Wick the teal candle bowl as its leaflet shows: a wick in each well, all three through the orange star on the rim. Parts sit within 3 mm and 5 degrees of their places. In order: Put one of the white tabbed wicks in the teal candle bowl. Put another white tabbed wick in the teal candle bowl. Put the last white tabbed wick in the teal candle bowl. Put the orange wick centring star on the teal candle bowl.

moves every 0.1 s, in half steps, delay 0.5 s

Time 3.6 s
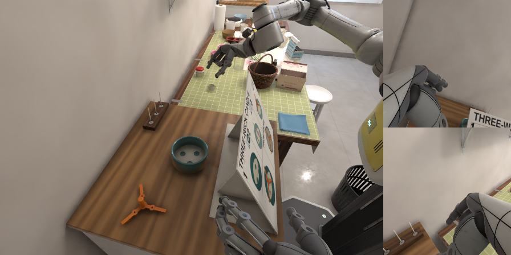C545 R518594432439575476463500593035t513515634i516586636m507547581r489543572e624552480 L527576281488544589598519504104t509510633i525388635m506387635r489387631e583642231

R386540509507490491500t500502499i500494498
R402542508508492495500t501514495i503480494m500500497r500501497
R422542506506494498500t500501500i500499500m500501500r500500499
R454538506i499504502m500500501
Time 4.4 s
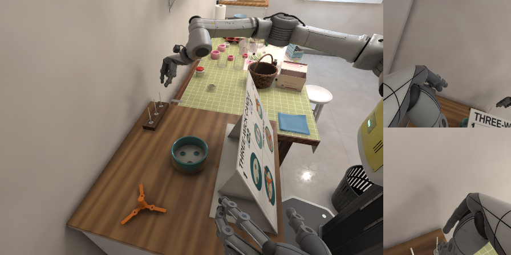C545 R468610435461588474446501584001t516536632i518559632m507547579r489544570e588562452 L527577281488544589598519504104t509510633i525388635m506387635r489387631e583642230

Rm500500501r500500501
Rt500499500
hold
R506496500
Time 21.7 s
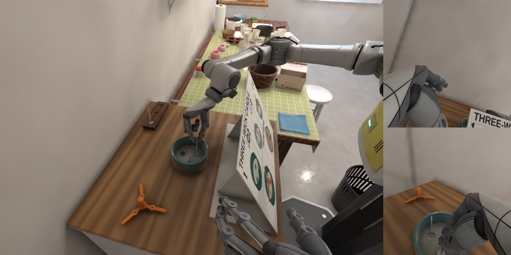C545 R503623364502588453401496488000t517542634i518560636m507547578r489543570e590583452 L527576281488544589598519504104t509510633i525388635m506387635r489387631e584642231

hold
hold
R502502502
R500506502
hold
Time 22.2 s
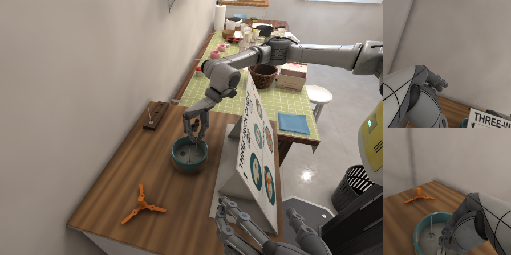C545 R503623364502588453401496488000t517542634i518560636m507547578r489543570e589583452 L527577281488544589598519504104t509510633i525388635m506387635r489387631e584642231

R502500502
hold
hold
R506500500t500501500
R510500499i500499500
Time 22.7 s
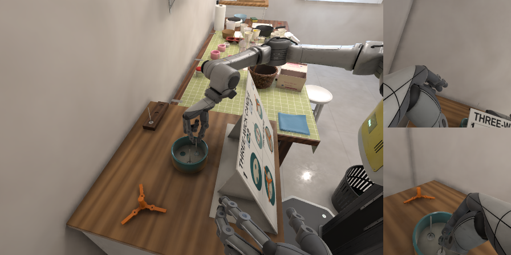C545 R503624364502588453401496488000t517542634i518560636m507547578r489543570e589584452 L527576281488544589598519504104t509510633i525388635m506387635r489387631e584642231

Rt500499500i500501500
hold
Rt500499500i500501500
Rt500498500i500502500
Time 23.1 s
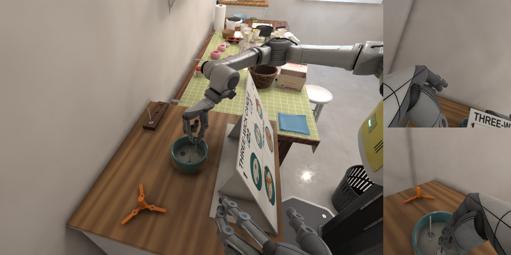C545 R503624364502588453401496488000t517542634i518560636m507547578r489543570e589584452 L527576281488544589598519504104t509510633i525388635m506387635r489387631e584642231

Rt499496500i499504500m500500501
Rt499493500i499507500r500500501
Rt499494500m500500501
Rm500500501r500500502
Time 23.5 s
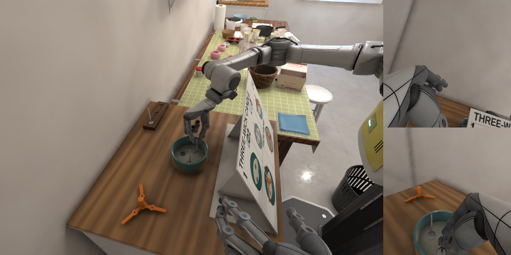C545 R503625364502588453401496488000t517541634i518560636m507547578r489543570e590584452 L527576281488544589598519504104t509510633i525388635m506387635r489387631e584642231

Rr500500501
hold
R502496502
R502480502
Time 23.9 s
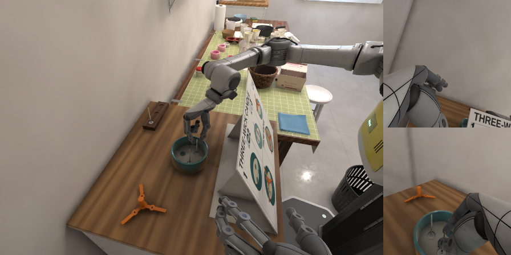C545 R503625364502588453401496488004t516536634i517565636m507547579r489543570e590584452 L527576281488544589598519504104t509510633i525388635m506387635r489387631e584642231

R502460502
R496436504
R487424513500504500500
R464430533500510500500
R442446553500516500500
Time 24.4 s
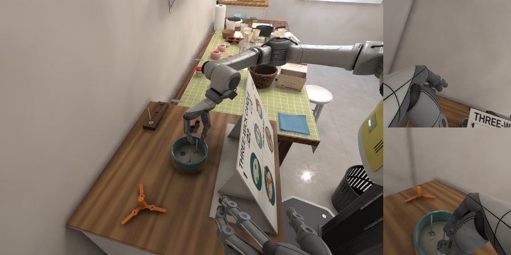C545 R503624364502588453401497488007t516534634i517567636m507548580r489543571e590584452 L527577281488544589598519504104t509510633i525388635m506387635r489387631e584642231

R421468568502524500500
R412486577502534498500
R410498579500542500500
R416506579500550500500
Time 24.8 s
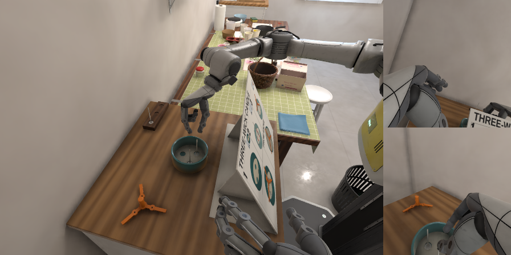C545 R501611366501588453401496491007t516534634i517567636m507548580r489543571e589577452 L527576281488544589598519504104t509510633i525388635m506387635r489387631e584642231

R431510570502556500500
R444508559502556500500
R452508552502556500500
R456510548502556500500
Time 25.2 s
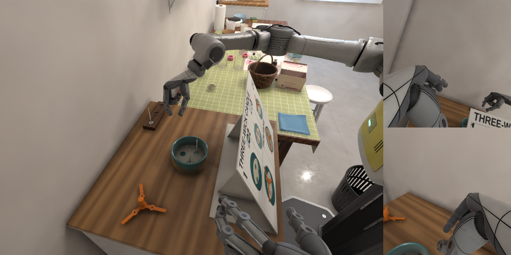C545 R482605382493588454401498511007t516534634i517567636m507548580r489543571e586571448 L527577281488544589598519504104t509510633i525388635m506387635r489387631e584642231

R455518546504548500500
R457528542504538500500
R472532528502524500500
R489532513502512502500
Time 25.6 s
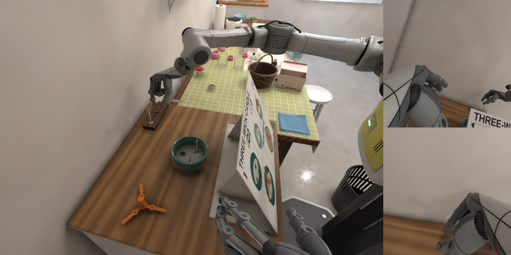C545 R467607396478589459412500548007t516534634i517568636m507548580r489543571e581566441 L527576281488544589598519504104t509510633i525388635m506387635r489387631e584642230

R498520506
hold
hold
hold
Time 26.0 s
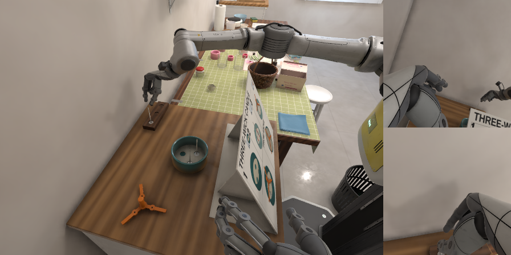C545 R456612406468589469432501573007t516534634i517568636m507548580r489543571e576564428 L527577281488544589598519504104t509510633i525388635m506387635r489387631e584642231

R506512500
R506526500
R504530502
R504524502
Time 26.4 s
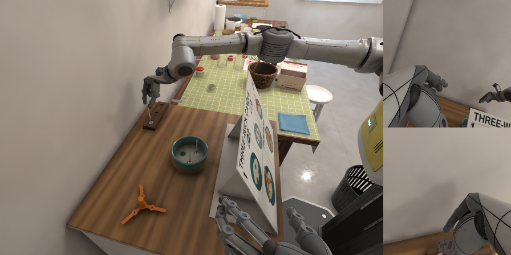C545 R455616407466589470434500575007t516534634i517568636m507548580r489543571e574566425 L527576281488544589598519504104t509510633i525388635m506387635r489387631e584642231

R506514500
R506504500
hold
hold
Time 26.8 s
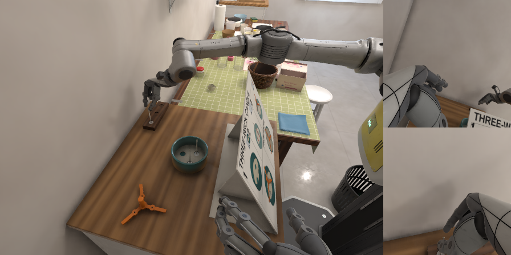C545 R455620407466589471434500575007t516534634i517568636m507548580r489543571e574567425 L527577281488544589598519504104t509510633i525388635m506387635r489387631e584642231

Rt500504500i500496500
Rt501506500i501494500
hold
Rt501505500i501494500
Rt501504500i500494500
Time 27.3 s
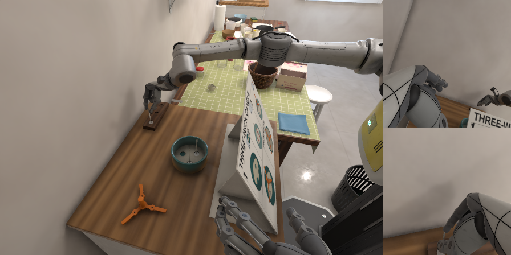C545 R455623407466589471434500575007t516534634i517568636m507548580r489543571e574569425 L527576281488544589598519504104t509510633i525388635m506387635r489387631e584642231

Rt500504500i500494500
Rt501505500
Rt500501499
Ri500498499m500499499r500500499
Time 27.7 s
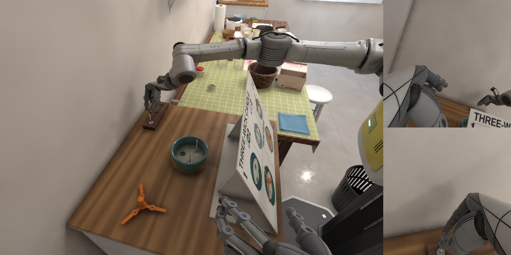C545 R455623407466589471434500575000t517539634i518562636m507548580r489543571e574569425 L527577281488544589598519504104t509510633i525388635m506387635r489387631e584642231

hold
Rm500500499
hold
hold
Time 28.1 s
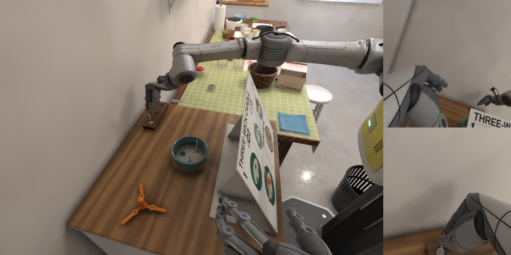C545 R455623407466589471434500575000t517542635i518558636m507548580r489543571e574569425 L527576281488544589598519504104t509510633i525388635m506387635r489387631e584642231

R504480500
R506462498
R517452485500494500500
R529450466500484500500
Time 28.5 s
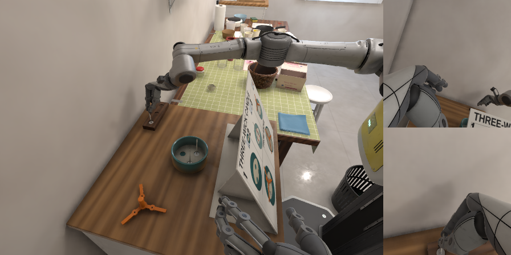C545 R455623407466589471434500575000t517539635i518555635m507547579r489543570e574569425 L527577281488544589598519504104t509510633i525388635m506387635r489387631e584642231

R543450440500472500500
R556452419498462500500
R567458408498454500500
R575466404500450498500e517504533
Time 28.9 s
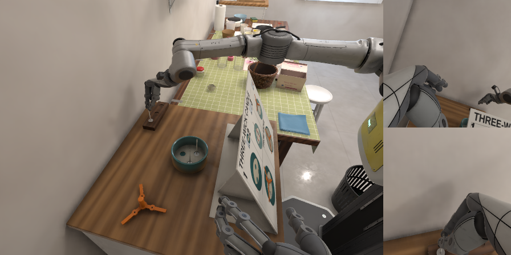C545 R456618406466589470434500575000t517539635i518555635m507547579r489543570e574567425 L527577281488544589598519504104t509510633i525388635m506387635r489387631e584642231

R581480405500450498500e512516527
R583492411498454498500
R577506428498462498500
R566520445498472498500
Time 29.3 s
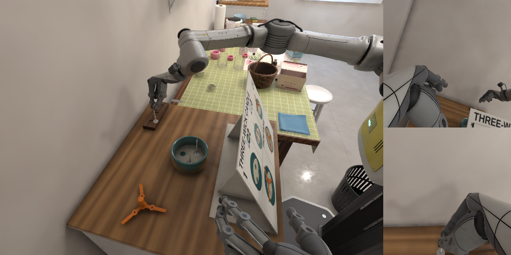C545 R465608391473589464419499558000t517539635i518555635m507547579r489543570e578562433 L527576281488544589598519504104t509510633i525388635m506387635r489387631e584642231

R541528467498484498500
R519528484
R508518495
R506506500
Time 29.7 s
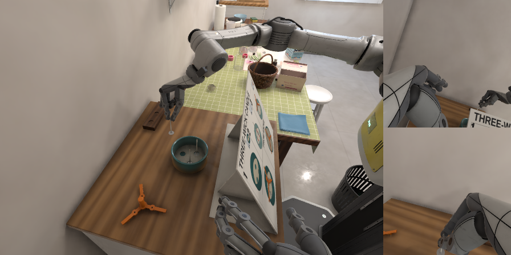C545 R482604371487589457404499528000t517539635i518555635m507547579r489543570e581563441 L527576281488544589598519504104t509510633i525388635m506387635r489387631e583642230

R504498502500498500500
hold
hold
R502514500498500500500
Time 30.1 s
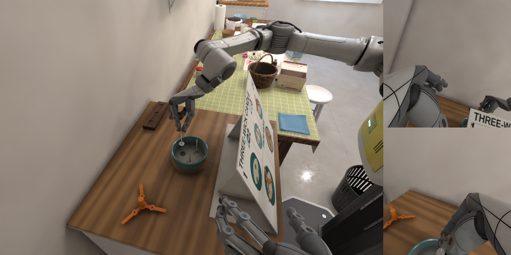C545 R490610364492589456402500518000t517539635i518555635m507547579r489543570e582566443 L527577281488544589598519504104t509510633i525388635m506387635r489387631e583642230

R502528500498500498500
R502540502
R502546502498500498500
R502540502
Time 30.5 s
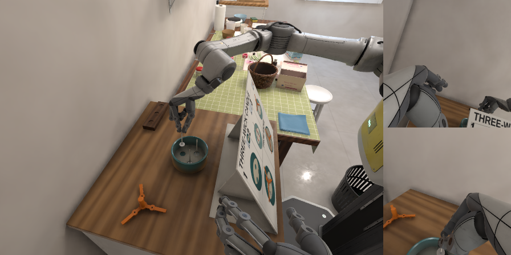C545 R490611365492589456402500517000t517539635i518555635m507547579r489543570e582567443 L527576281488544589598519504104t509510633i525388635m506387635r489387631e583642230

R502528500
R504514500
hold
R504498502
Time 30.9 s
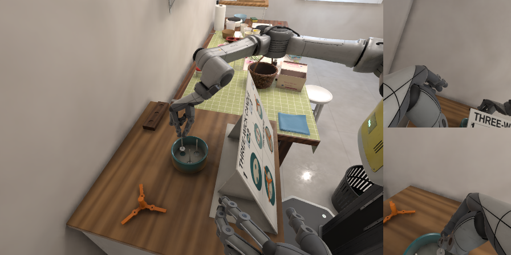C545 R490618364494589455402502517000t517539635i518555635m507547579r489543570e582570443 L527577281488544589598519504104t509510633i525388635m506387635r489387631e583642230

hold
hold
R502502502
R502506504
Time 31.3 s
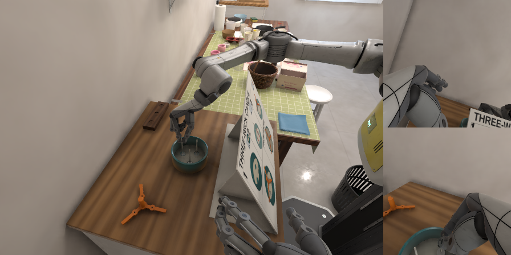C545 R489623364494589454402502517000t517539635i518555635m507547579r489543570e582574442 L527576281488544589598519504104t509510633i525388635m506387635r489387631e583642230

hold
hold
hold
R504498500t501502499
R504500498t500501500i500501500
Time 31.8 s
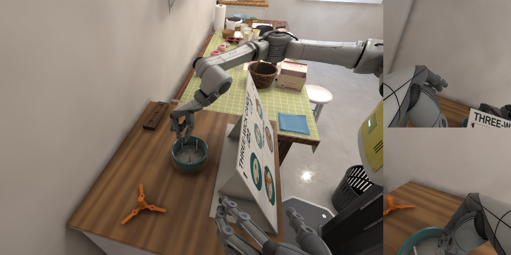C545 R489624365494589454402502517000t517539635i518555635m507547579r489543570e582575443 L527577281488544589598519504104t509510633i525388635m506387635r489387631e583642230

Rt500499500
hold
Rt500499500i499503501
Ri499504501
Rt500496499i499509502
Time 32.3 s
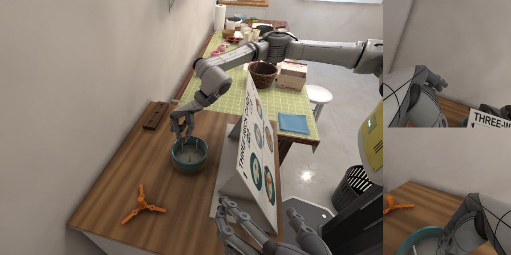C545 R490624365494589454402502517000t517538635i518554635m507547579r489543570e582575443 L527576281488544589598519504104t509510633i525388635m506387635r489387631e583642230

Rt499494499i498512500m500500501r500500501
Rt499493499i498515500
Rt499496500i499509499
Rt500499500
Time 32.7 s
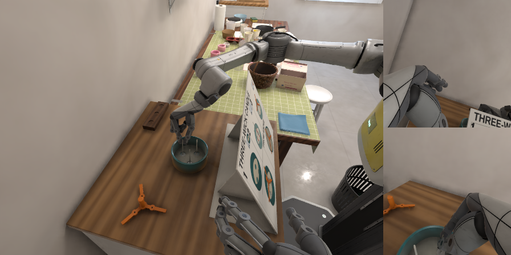C545 R490625364494589454402502517000t516536635i518554635m507547579r489543570e582575443 L527577281488544589598519504104t509510633i525388635m506387635r489387631e583642230

Rt500502500
Rt501503500
Rt501503500 Li499500500m500507500r500502500
Li496500500m499528494r499521500
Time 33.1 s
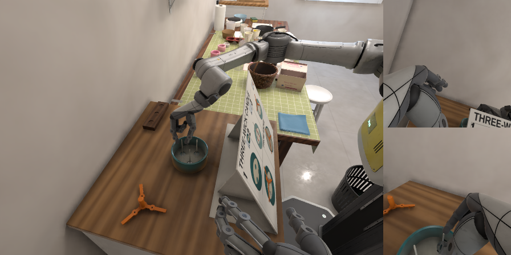C545 R490625364494589454402502517010t515530634i517566636m507547580r489543571e582575443 L527576281488544589598519504104t509510633i525388635m506387635r489387631e583642230

Li493500500m499554474r499555485
Li493500500m500555451r500563458
Lm501533458r501544444
Lm501511476r502515458
Lm501502492r501502481
Lm500501494r501500494
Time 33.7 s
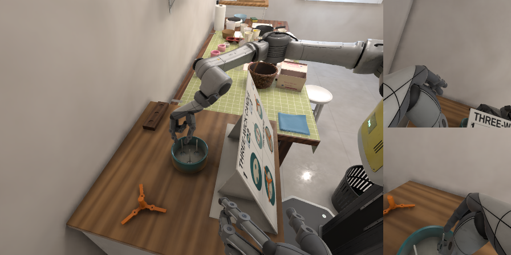C545 R490625364494589454402502517008t516533634i517568636m507547580r489543571e582575443 L527577281488544589598519504096t509510633i522387635m506408632r488401632e583642230

Lr500500498
hold
R504488502 L496500504496498498500t501495501i500508502
R504470502 L481506510490494497500t501491501i499512502
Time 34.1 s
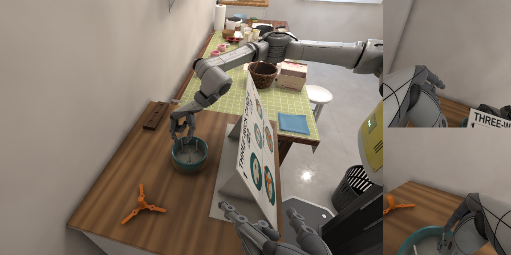C545 R490625364494589454402502517008t516533634i517568636m507547580r489543571e582575443 L527576281488544589598519504074t509510633i517388634m506453585r489457575e583642230

R506456506 L457516517481486493500t502489501i500514501
R513450515502500500500 L432526527471480490500t502490500i500511500e462458479
R529452534 L415536537465476487500t501491500i500509500e446446480
R547454558 L401544544463470483500t502491500i500509500e435436485
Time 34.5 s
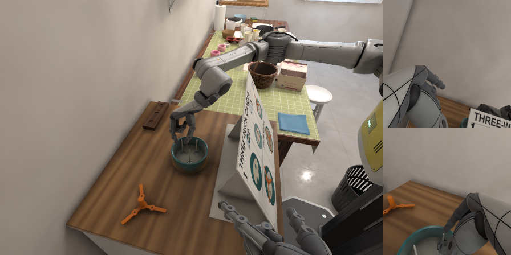C545 R490625364494589454402502517008t516533634i517568636m507547580r489543571e582575443 L526577281488544589598519504073t509510633i517388634m506453580r489457572e583642230

R564454579502500500500 L396550548465468483500t502490500i500510500e428434498
R576454592504500498500 L396554550467470483500t502491500i500510500e423442516
R580454594506498498500 L400558550471472484500t502491500i500510500e424454534
R582454594506498498500 L402564552475474486500t502491500i500506500e428468548
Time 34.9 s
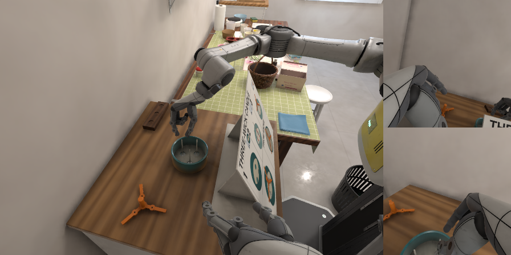C545 R491615367494589455402502517008t516533634i517568636m507547580r489543571e583571444 L514582286482559579598514512051t511497634i516405636m506453580r489457572e579636227

R585456592508498495500 L406572556479476488500t501492500i500506500e433466545
R587456589510498495500 L412576557483478487500t501492500i500505500e439466545
R585460584510498497500 L422576552487482491500t499498499i500508498r500500499e449468542
R580466574508498497500 L438576547490486495500t501486497i502519495m500500497r500500497e463490545
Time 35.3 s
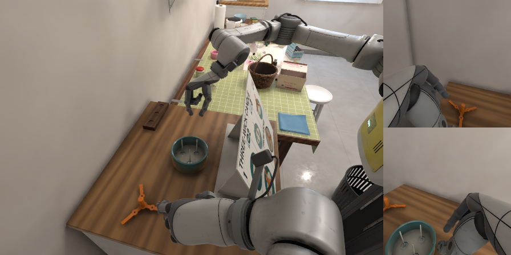C545 R505606384493590457402501518008t516533634i517568636m507547580r489543571e595564460 L491595295478579557595505529034t513485634i516417636m506453580r489457572e564623227

R567474557 L458566533494490498500t500499500i499500500m500499500r500499500
R545484541504498496500 L479552520498494500500t500497500i500501500
R526490522 L493530509t499505501i498490502r500500502
R513496507 L498512500i499495501
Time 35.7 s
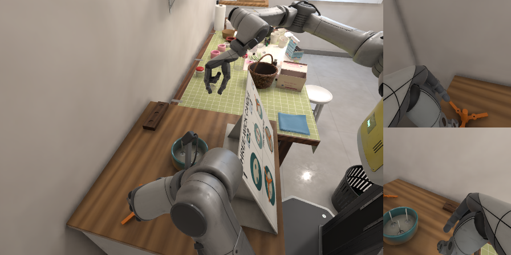C545 R523597404494593463402501518008t516533634i517568636m507547580r489543571e613557475 L470612307480589541590500544020t514476634i517424636m506454580r489457572e549615236

hold
R502500500500500500500
R502498502
hold
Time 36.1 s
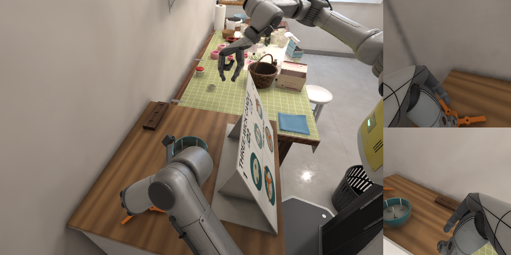C545 R535592415495594466401501517008t516533634i517568636m507547580r489543571e629553483 L462626313480591536587500549013t515471634i517430634m507453580r489456571e545615243

hold
L506496502
hold
hold
hold
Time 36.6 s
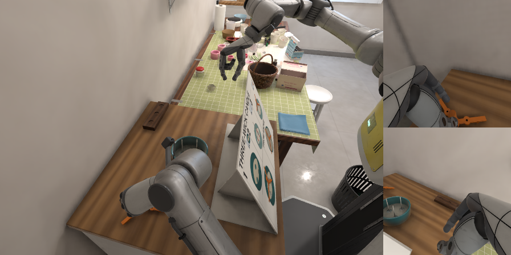C545 R535592415496594466401502517008t516533634i517568636m507547580r489543571e630553483 L462626313479591536587500550018t515474634i516426636m507452580r489457572e545616243

L500510500500498500500
L498524498
L498528500
L502524500
